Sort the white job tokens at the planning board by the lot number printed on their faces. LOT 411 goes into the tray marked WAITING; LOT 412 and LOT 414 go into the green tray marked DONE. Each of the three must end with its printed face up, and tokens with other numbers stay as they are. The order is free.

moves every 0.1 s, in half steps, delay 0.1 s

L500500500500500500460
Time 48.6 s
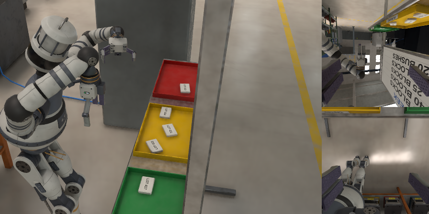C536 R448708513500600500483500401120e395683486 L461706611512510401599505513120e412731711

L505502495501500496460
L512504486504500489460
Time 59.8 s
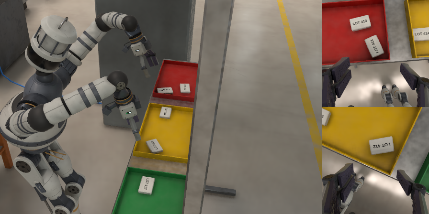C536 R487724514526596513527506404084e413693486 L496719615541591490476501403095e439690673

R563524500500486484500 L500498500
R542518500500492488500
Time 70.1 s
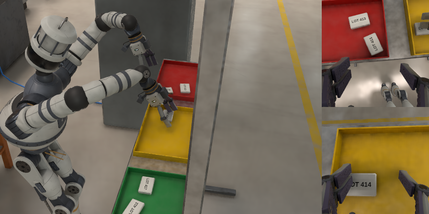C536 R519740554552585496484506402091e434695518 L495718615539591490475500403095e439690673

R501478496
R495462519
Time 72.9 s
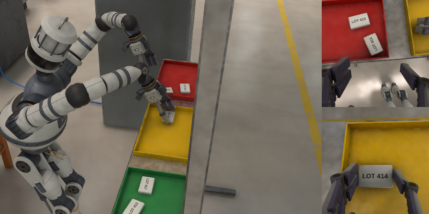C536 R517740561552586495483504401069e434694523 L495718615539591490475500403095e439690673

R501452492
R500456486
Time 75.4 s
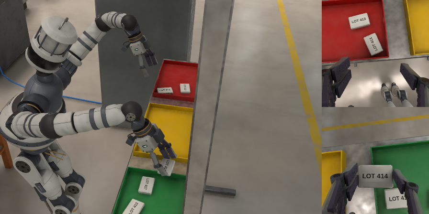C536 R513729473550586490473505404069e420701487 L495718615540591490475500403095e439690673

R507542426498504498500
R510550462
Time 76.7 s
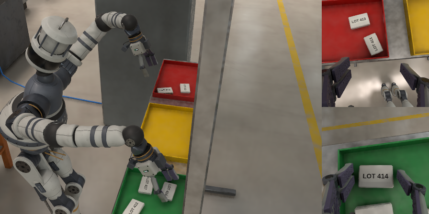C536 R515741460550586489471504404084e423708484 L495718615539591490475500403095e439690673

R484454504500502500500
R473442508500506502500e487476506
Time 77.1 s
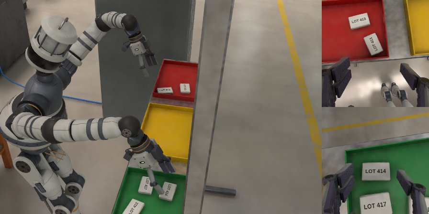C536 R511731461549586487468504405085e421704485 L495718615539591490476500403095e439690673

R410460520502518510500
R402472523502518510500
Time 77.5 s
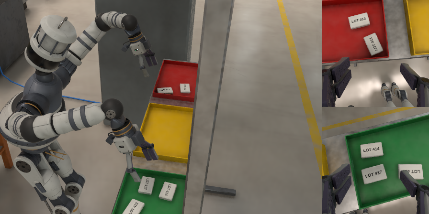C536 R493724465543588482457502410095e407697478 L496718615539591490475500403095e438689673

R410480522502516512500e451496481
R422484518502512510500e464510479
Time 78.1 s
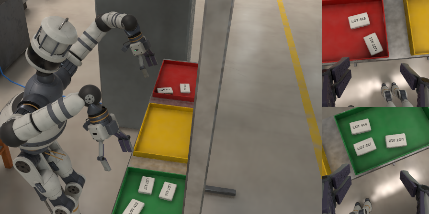C536 R472719470535591478446500416095e393697473 L495719615539591490475500403095e439690673

hold
hold
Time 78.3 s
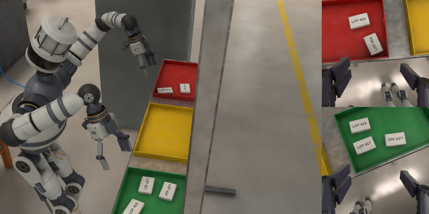C536 R472719470535591478446500416095e393697473 L495718615539591490475500403095e439690673

hold
hold
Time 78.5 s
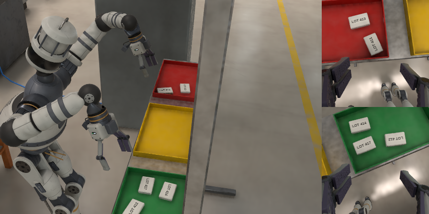C536 R472719470534591478446500416095e393697473 L495718615539591490475500403095e439690673

hold
hold
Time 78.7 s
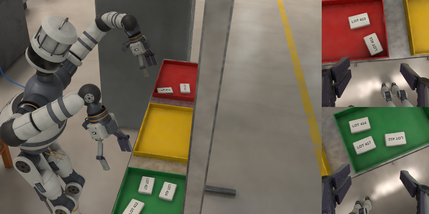C536 R472719470534591478446500416095e393697473 L495718615539591490475500403095e439690673

hold
hold
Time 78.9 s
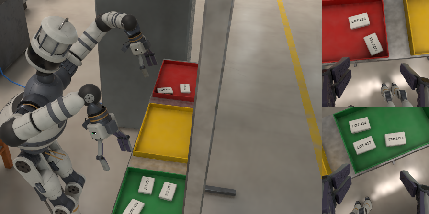C536 R472719470534591478446500416095e393697473 L495718615539591490475500403095e439690673

hold
hold
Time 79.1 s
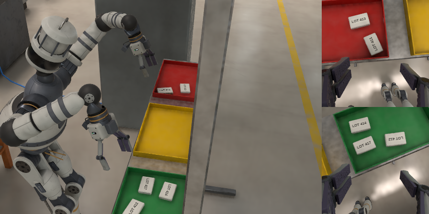C536 R472719470534591478446500416095e393697473 L495718615539591490475500403095e439690673

done
